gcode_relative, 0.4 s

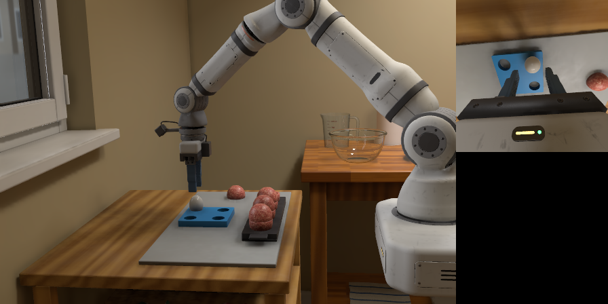R 620 -208 94, 1 0 -100, 2 -100 0, 50. Base. Camera 267 1190 440, 18 -97 -18, -98 -18 -4

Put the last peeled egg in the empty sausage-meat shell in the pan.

G91 G1 X0.4 Y0.0 Z-12.9
